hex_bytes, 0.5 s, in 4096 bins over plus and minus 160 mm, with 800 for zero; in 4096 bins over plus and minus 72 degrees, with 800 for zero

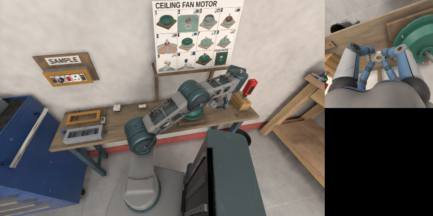R 337 589 571, -2 98 18, -62 -16 77, 30, tips 0 -28 158, 21 0 155, 0 21 156, -30 0 157. Base. Head -78 48. Camera 701, 0 74 67, 100 0 0

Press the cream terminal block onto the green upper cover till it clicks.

A37A6D6D67A9726B85E808008107EC7ED8007F37F37EF7E981D8007E6800800800800800
